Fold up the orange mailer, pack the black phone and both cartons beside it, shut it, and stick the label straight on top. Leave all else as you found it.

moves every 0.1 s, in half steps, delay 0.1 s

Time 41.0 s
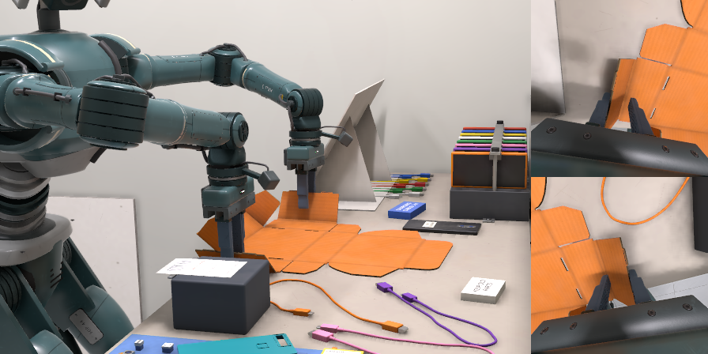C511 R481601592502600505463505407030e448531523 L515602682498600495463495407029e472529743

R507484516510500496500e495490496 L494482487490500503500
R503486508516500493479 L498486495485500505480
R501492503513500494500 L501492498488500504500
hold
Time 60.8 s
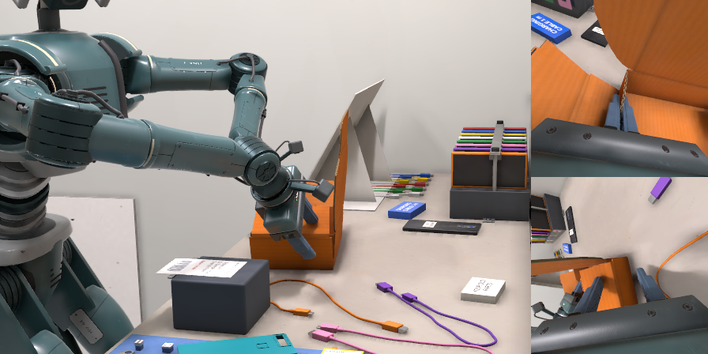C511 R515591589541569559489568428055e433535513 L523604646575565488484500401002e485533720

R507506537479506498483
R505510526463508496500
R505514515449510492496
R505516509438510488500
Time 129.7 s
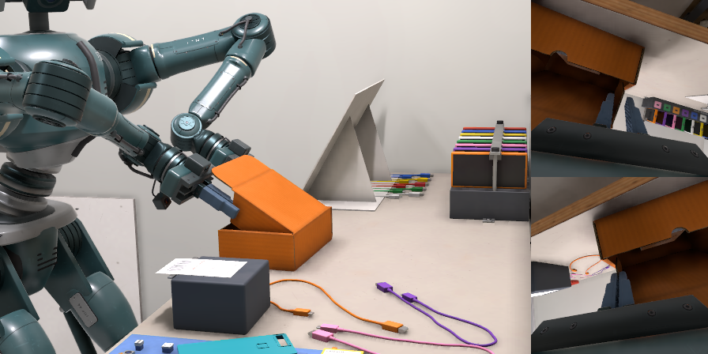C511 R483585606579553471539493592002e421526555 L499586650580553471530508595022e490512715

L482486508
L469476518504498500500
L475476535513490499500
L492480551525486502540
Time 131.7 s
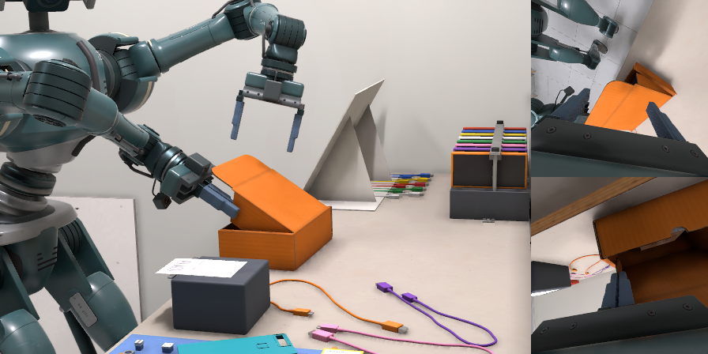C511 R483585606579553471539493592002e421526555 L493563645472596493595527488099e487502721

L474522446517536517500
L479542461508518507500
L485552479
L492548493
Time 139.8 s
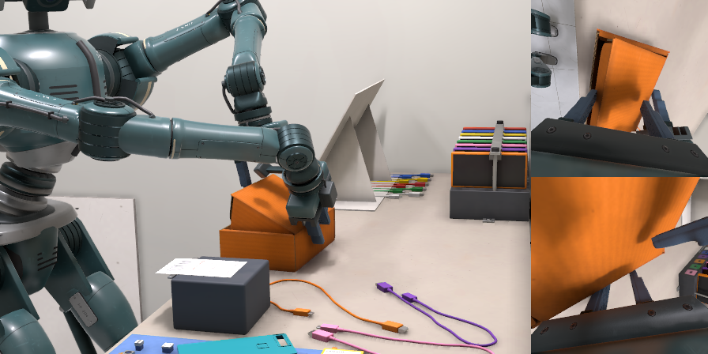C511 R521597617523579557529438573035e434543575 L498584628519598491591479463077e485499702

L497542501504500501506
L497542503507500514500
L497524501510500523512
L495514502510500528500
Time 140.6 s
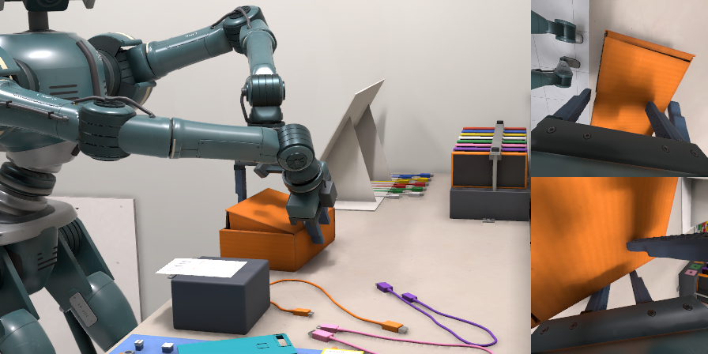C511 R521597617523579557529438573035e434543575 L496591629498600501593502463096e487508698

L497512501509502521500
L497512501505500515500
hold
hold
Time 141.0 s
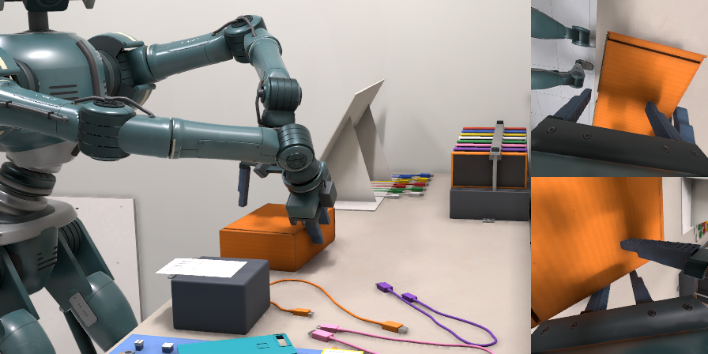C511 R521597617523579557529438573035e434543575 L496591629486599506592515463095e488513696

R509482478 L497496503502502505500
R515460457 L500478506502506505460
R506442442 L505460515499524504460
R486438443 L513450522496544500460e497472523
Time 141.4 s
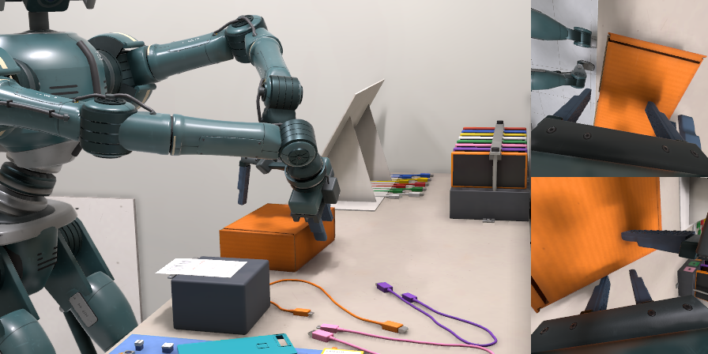C511 R522593613523579557529438573035e435541575 L496590630485599506591516462094e488512696

R470440441491494496500 L517452528494562498460
R458448438480486492500 L518458531493572495460
R450458437469476485500 L520464536491578494460
R442466436460470482500 L523466539491580496460
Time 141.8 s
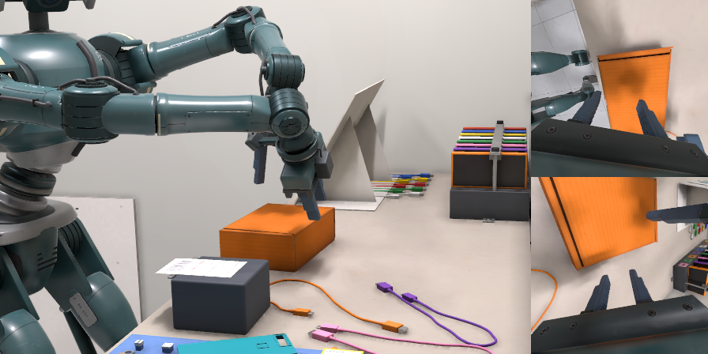C511 R517581600523582553524443578035e429534565 L499580635489599507569513429058e488507702

R439470437453464479500 L525468540491582496460
R439470437449462477500 L527470541491582494460
R439470437447460476500 L527474541491580494500e500494549
R439472437447458476500 L524478538493578495500e497492546
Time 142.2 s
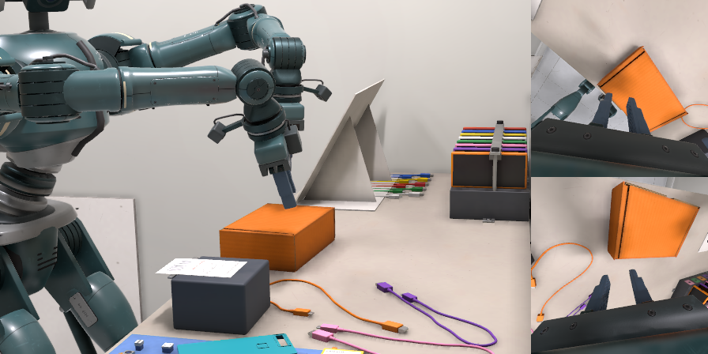C511 R505574587527592530496470595035e417524552 L504574643496600505518506402022e489506713

R436478440445456476500 L520482532493572497500
R433486441443456475500e415474455 L514486523493560497500
R429496446442456472500e409480459 L507494514496536499500
R426506449444456473500
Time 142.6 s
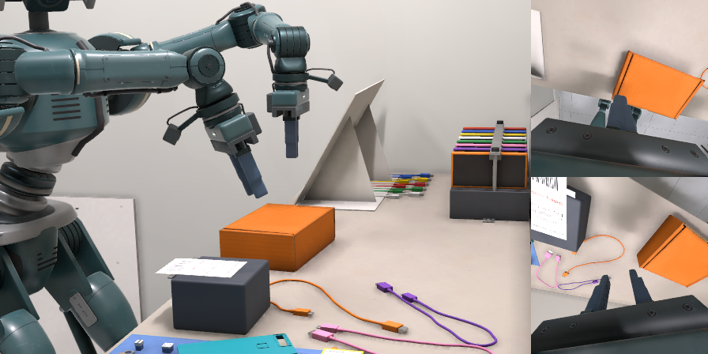C511 R492570574540592502465513593035e401518542 L508570650499600500468500405000e488506722

R423512450445458476500
R422514452445460476500 L501500498500500500500
R424514454448460475500
R424516454450460475500 L500500500
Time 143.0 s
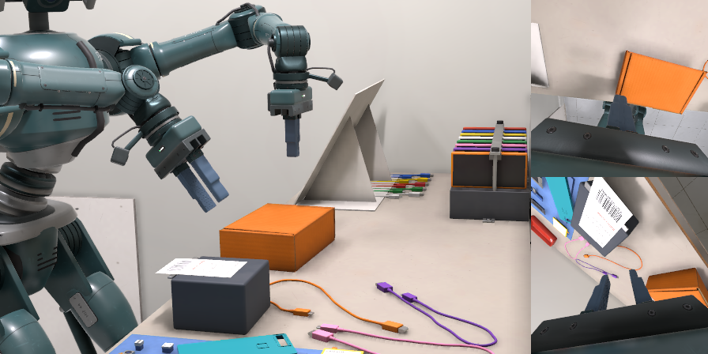C511 R476571564560578482448555565035e379519535 L508569650499600500463500407000e488506722

R424516454453464479500
R425516455456468480500
R434512460467476485500
R446510468480484490500
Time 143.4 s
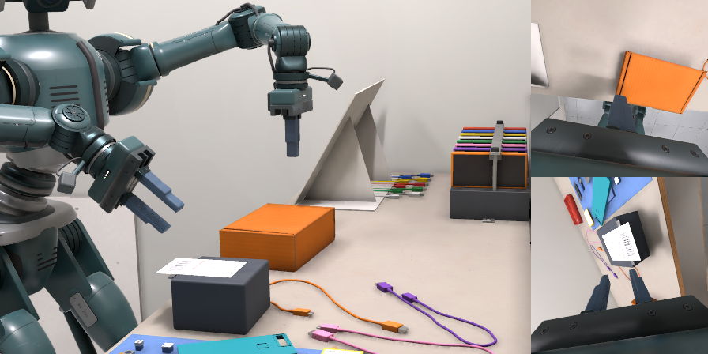C511 R460575554577559475447580527035e352528534 L508569650499600500463500407000e488507722

R470506479491492496500
hold
hold
R502500501500502500500
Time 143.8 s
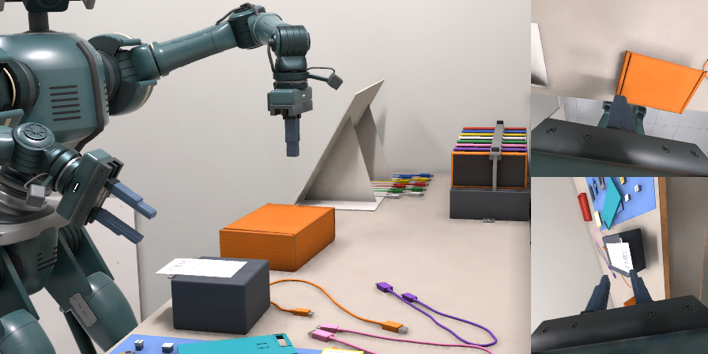C511 R452576550581553476449585515035e338531538 L508569651499600500463500407000e488506722

R500500500
hold
hold
hold
hold
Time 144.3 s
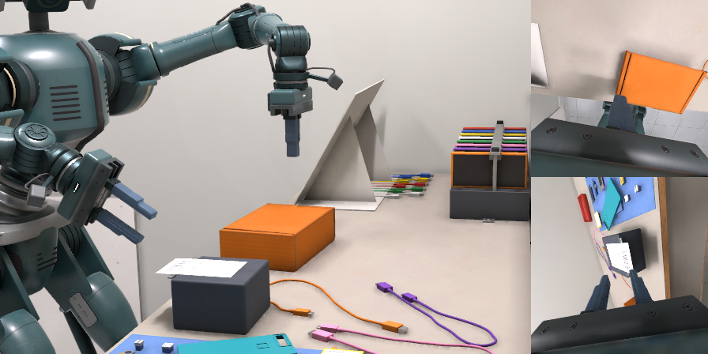C511 R452576550581553475449585515035e339531538 L508569650500600500463500407000e488506722

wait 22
R503506499e503500499
R517542490500498500500e525504491
R534578479500496500500e521590502 Le502502501
R549574474e511686532
R561564473502500501493e516712541
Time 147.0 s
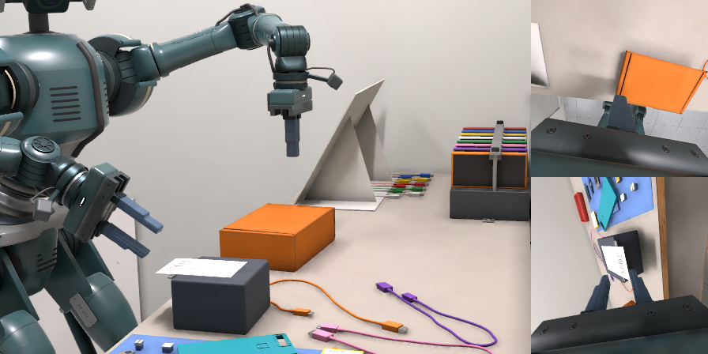C511 R455581549581553477449585514035e343532537 L509570650500600500463500407000e488507723

R554566461e513712544
R532558446e489692548
R507552434512520498493
R488544428
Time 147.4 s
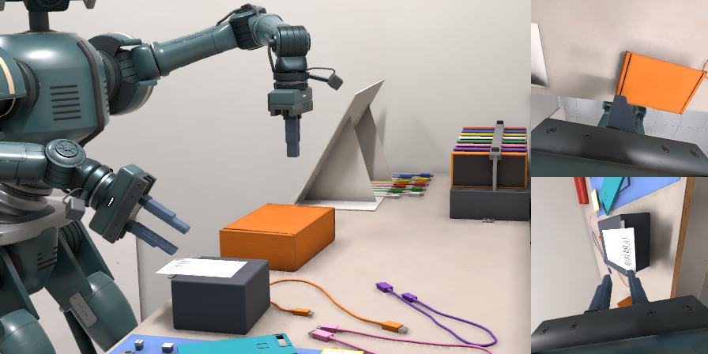C511 R465583554583552482448585505028e351542536 L509570650499600500463500407000e488507723

R477536433508522501493
hold
R487522467500508504496
R497520481
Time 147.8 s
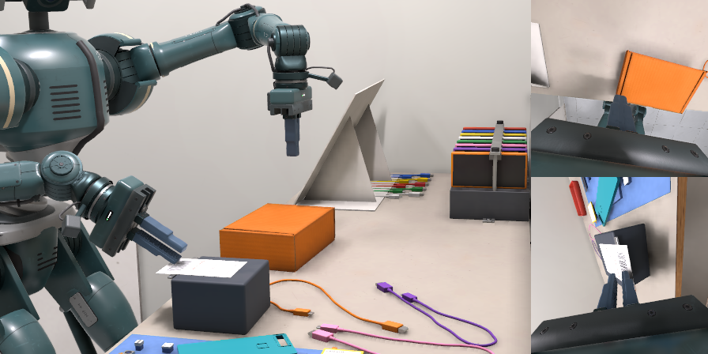C511 R464586547583552478450586514010e346559542 L508569651500600499463499407000e488507723

R498514484499504504497
hold
hold
R495498491
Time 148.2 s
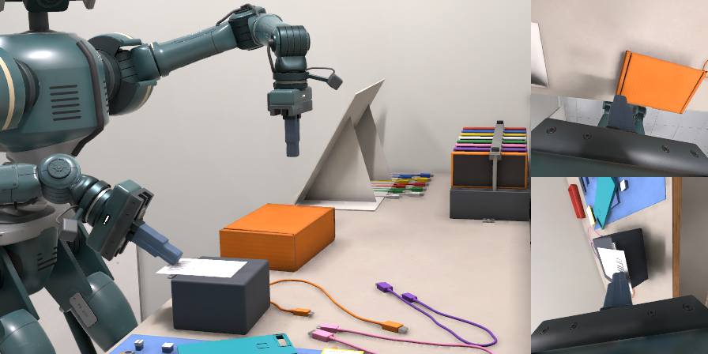C511 R464587546582552478450585515000e345558541 L508570651500600500463500407000e488507723

R488490493
R470490501
R454496507498500499536
R465510507
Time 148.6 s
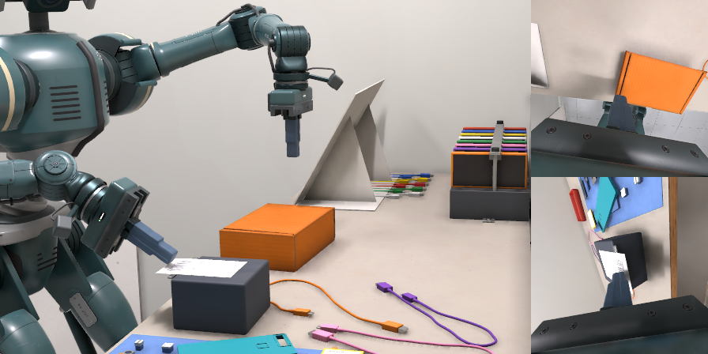C511 R461586545581553477449585515000e343554541 L509570650499600500463500407000e488507722

R485522505
hold
R503506499
R520502493
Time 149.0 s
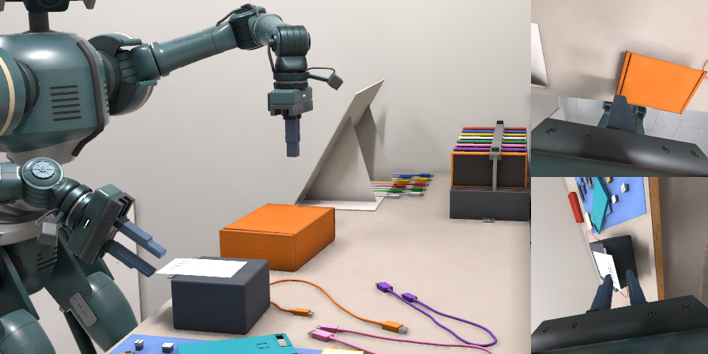C511 R456589546582553477449585514029e339550541 L509569650499600500463500407000e488507723

R537504489
R541502490
R531500493
R517500496
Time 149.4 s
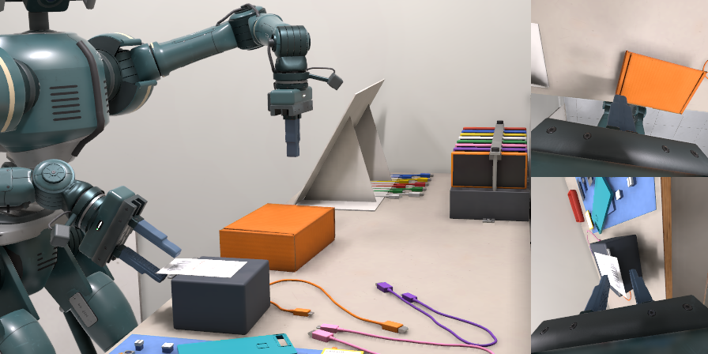C511 R462589544582553476449585514036e344557541 L509570650500600500463500407000e488507723

hold
R500500500
hold
R500498500500500500493
R500494500
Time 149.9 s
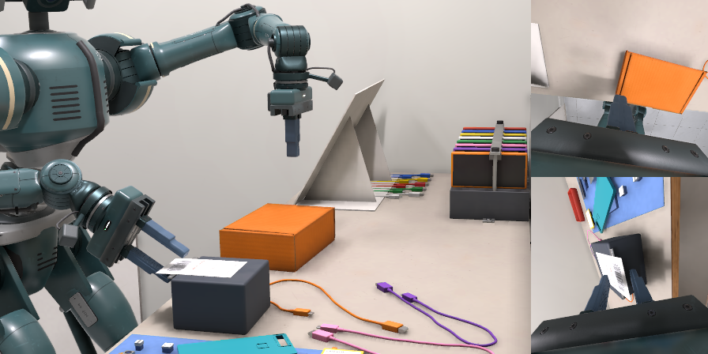C511 R464589544582553476449585514036e346559542 L508569650500600500463500407000e488507723

R500490500
R500492500500500500493
hold
R500500500500500500493
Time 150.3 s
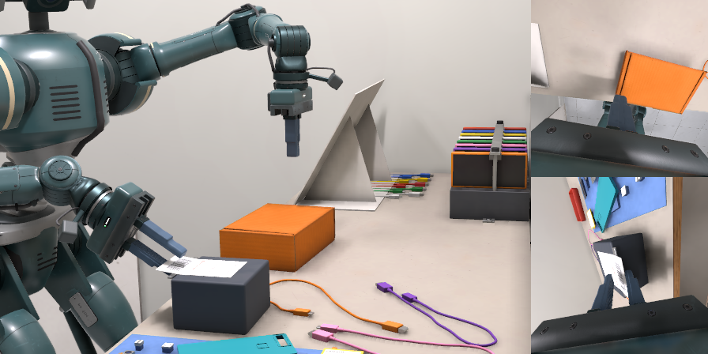C511 R464588544582553476449585514022e346558541 L508569651500600500463500407000e488507723

hold
R498500499500500500494
hold
R500500500500500500497
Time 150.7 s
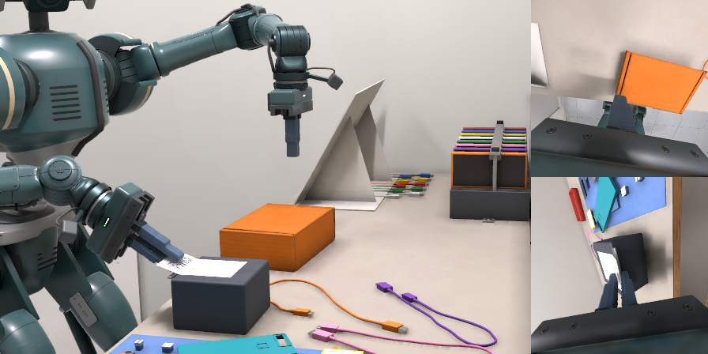C511 R464588544581553476449585514008e346558541 L508569650500600500463500407000e488507723

hold
R500504500502500501497
hold
hold
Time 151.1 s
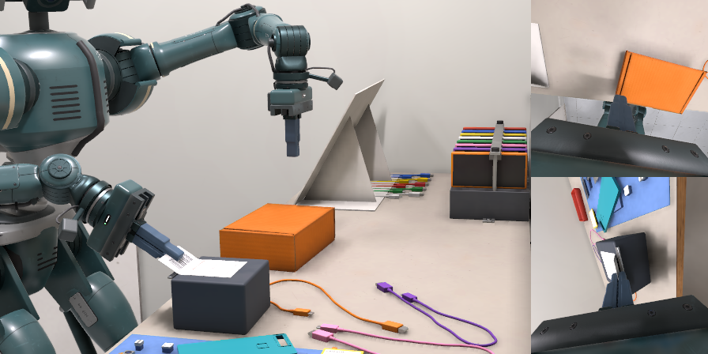C511 R464587543582552476450586515000e346558541 L508569651500600500463500407000e488507723

hold
hold
R486474503
R474440507
R461422512499498502500
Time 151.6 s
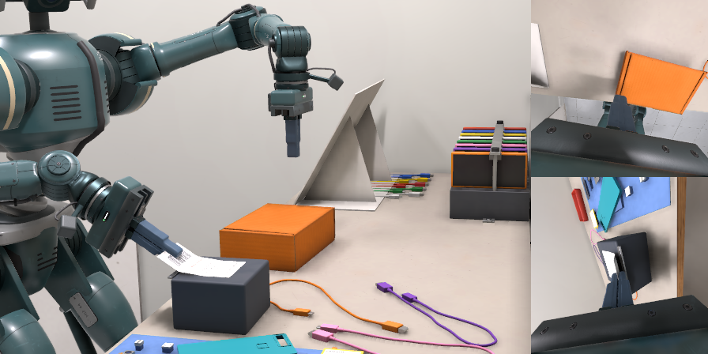C511 R463583544582552476450585515000e345557541 L509570650499600500463500407000e488507723

R460432514499496502500
R462440515499494502500
R478444534500484500500
R505452567502466501500
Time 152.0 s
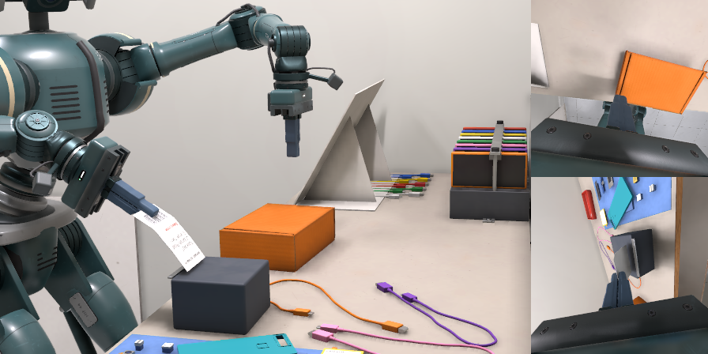C511 R455569547582553479448585512000e339533538 L508569650499600500463500407000e488507723

R533468584502454501500e519598497
R551488583502450501500e545660496
R561498583500448500500
R566506587499444502500
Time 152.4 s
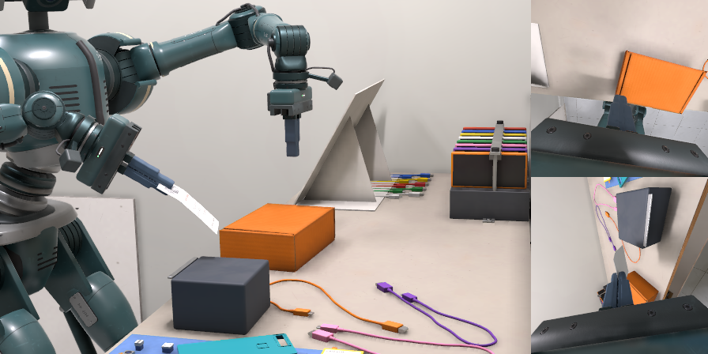C511 R462563563585553506447585497000e343542538 L508569650500600500463500407000e488507723

R575506597499436502500
R579506603500430500500
R580504608500428500500
R575506608500428500500
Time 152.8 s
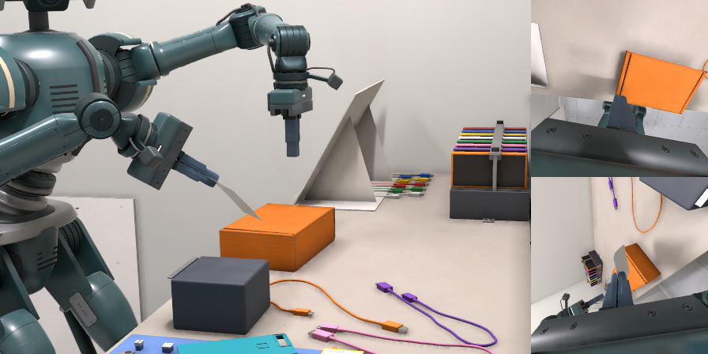C511 R478565583573553542453585474000e367561540 L508569650500600500463500407000e488507723

R573510609500430500500
R570514610501436498500
R565518610501442498500
R555518598498456499500
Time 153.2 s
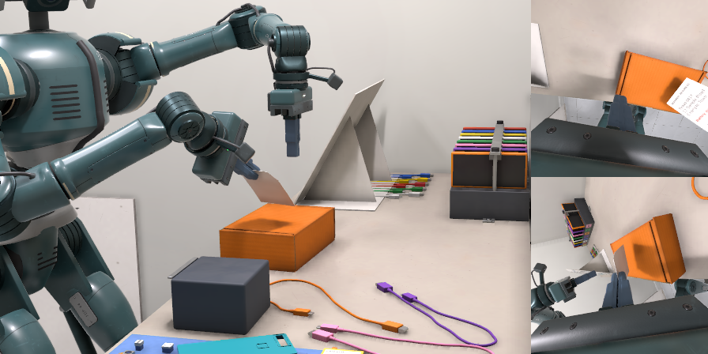C511 R493567605546553572471585456000e397567549 L509569650500600500463500407000e488507722

R545516581498474499500
R527510550500490500500
R511506520500498500500
hold
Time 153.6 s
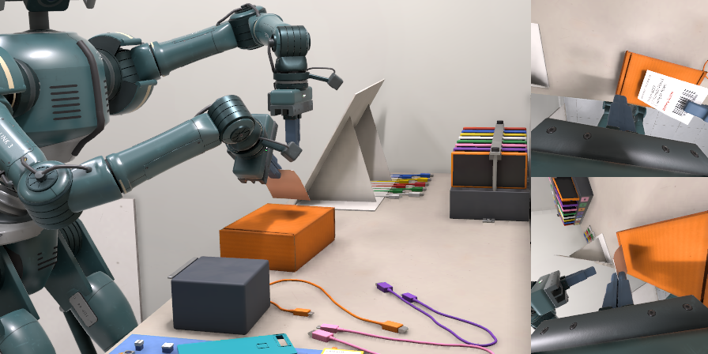C511 R501570620532553578479585451000e414565561 L509569651500600500463500407000e488507723

hold
hold
hold
R497522501500502500500
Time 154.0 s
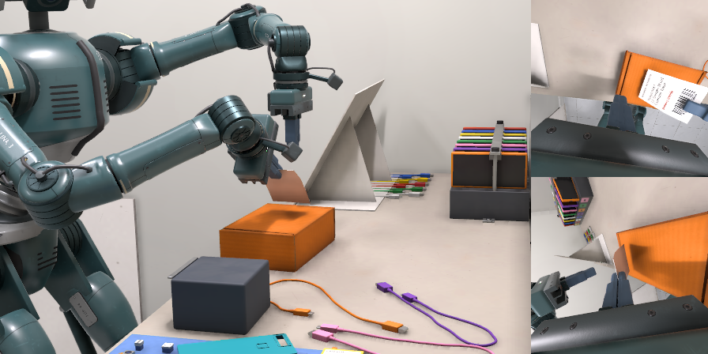C511 R501570620533553578479585451000e414565561 L508569650500600500463500407000e488507723

R496544500500504500500
R491556490
R489554478 L500502496
R490552477 L492512471
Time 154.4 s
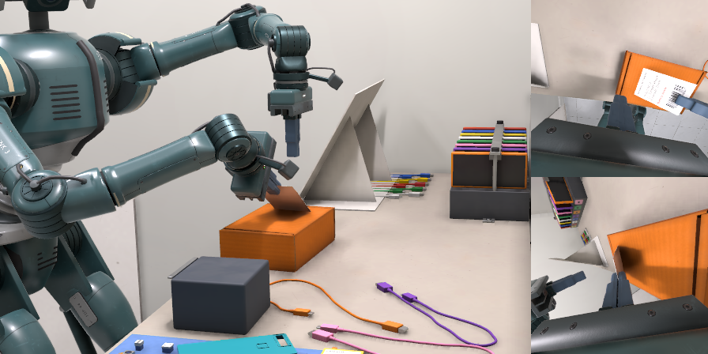C511 R500578619534553577478585451000e411569561 L509570650499600500463500407000e488507723

R491548484 L485526440
R494538489 L480542416500502500500
R497528492 L479554407
R498514495500500500500 L479568414e499530411
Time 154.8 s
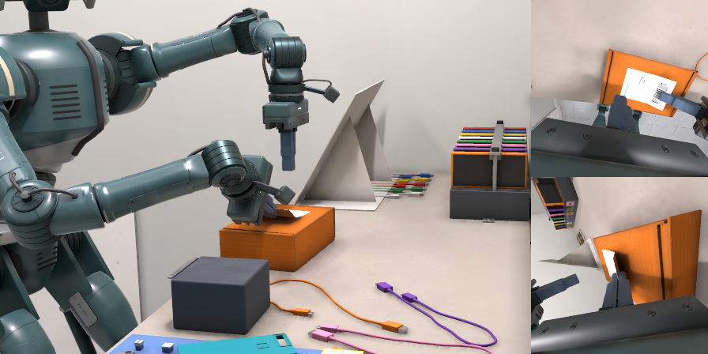C511 R498587616534553577479585452000e407573560 L505576638499600500462500408000e489509713

R499504497 L482578428
L488578454
L494566476
L499540493
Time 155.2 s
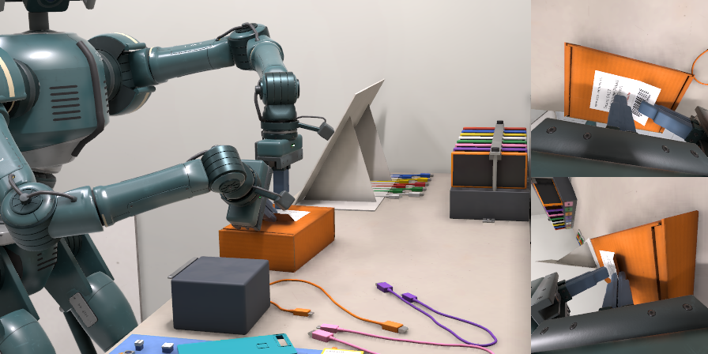C511 R498588615534553578478585452000e407574561 L502591625499600500462500408000e489517697

hold
L498510499500502500500
hold
hold
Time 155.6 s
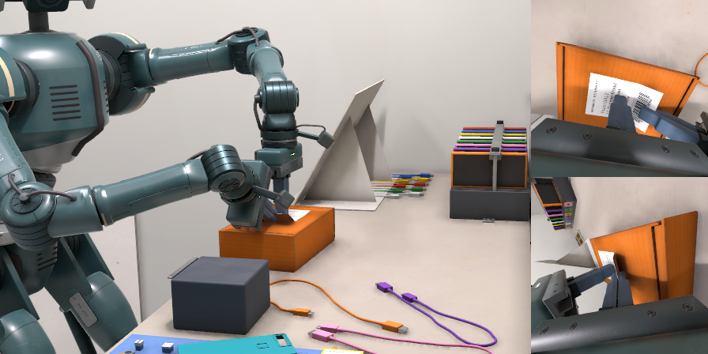C511 R498589615535553577479585451000e407574561 L502593624500600500462500408000e489519696

R500498500502500501514
hold
hold
hold
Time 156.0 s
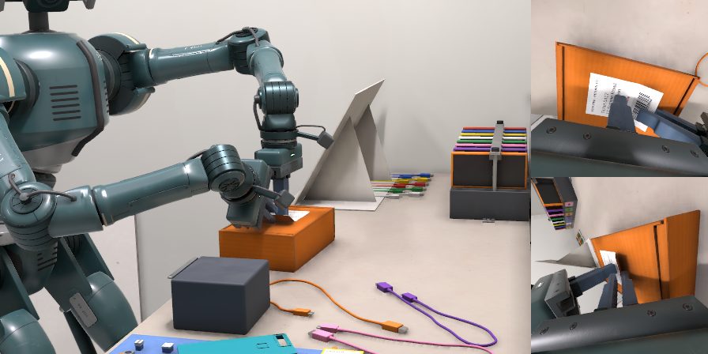C511 R498588616535553577479585452013e407574561 L502594624500600500461500408000e489519696

R497502490
R489498470
R475490440
R455472419497506503500
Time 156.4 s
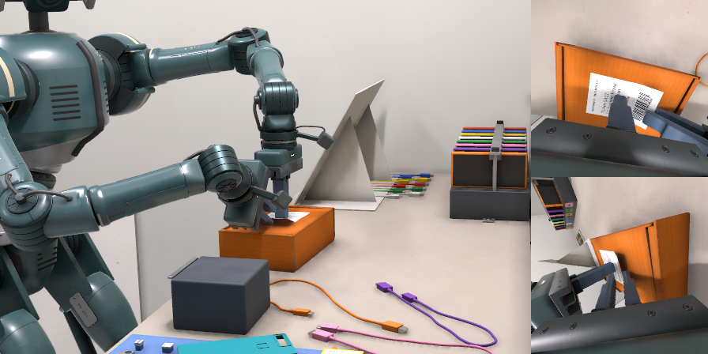C511 R497588611535553577478585452014e406573559 L502594624500600500461500408000e489519696

R441456411493514506536 L500504500
R431446410487530510500e413470437 L498498499
R429444413481544514500 L498492499500500500530
R434448422477550514500
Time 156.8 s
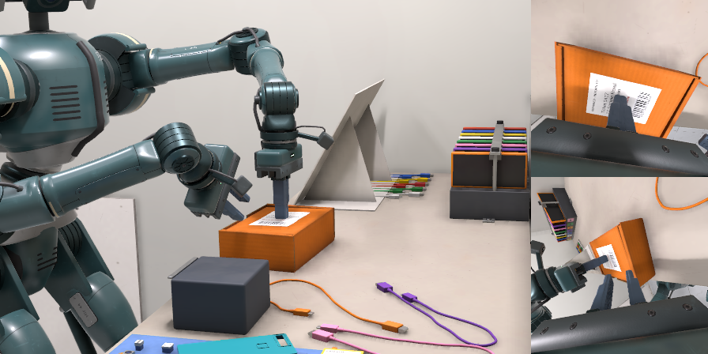C511 R484578593543560568467580450028e392569548 L502594624500600500461500408000e489519696

R443454434480544513500 L502494501500500500540
R466472461488528508500 L502498501500500500540
L500500500500500500540
L500500500500500500540
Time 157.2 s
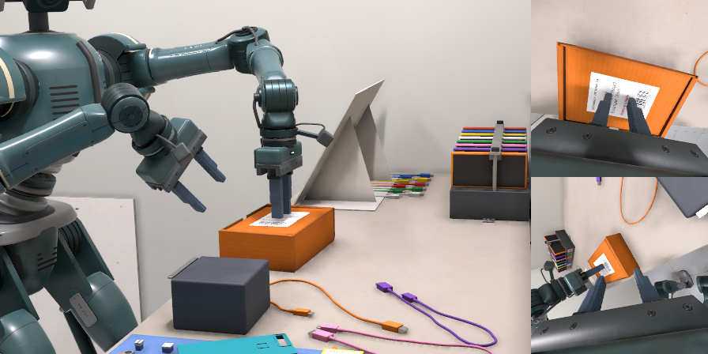C511 R474570582553570547448571453050e377559539 L502593624500600500461500408032e489518696

L502500501500500500539
hold
hold
hold
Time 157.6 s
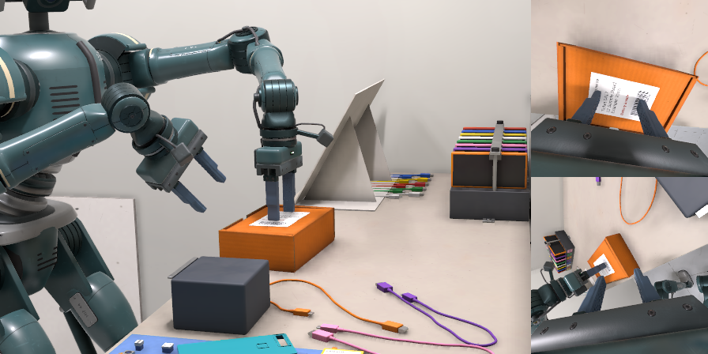C511 R474571582553570548448571453050e377559539 L502593624500600500461500408068e489518696

hold
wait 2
L500506500
L500512500
L500512500
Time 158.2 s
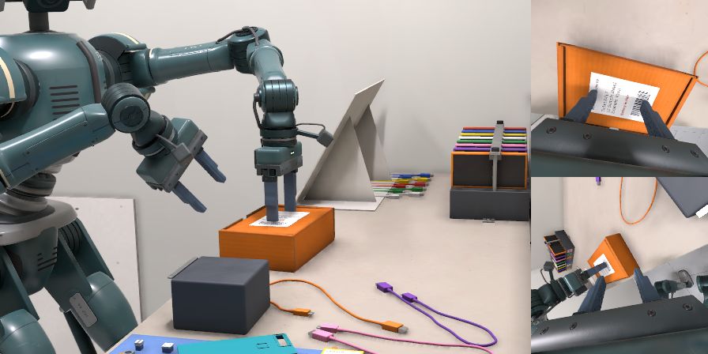C511 R474571582553570548448571452050e377559539 L502593624500600500461500408076e489519696

hold
hold
L504466517
L507426537499500502514
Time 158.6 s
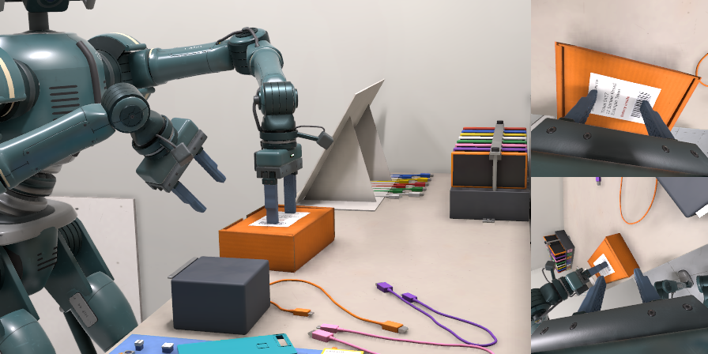C511 R474571582553570548448571452050e377559539 L502594624500600500461501408076e489519696

L514406562
L517414580e499452582
L523424593e495458593
L521432597e491466593
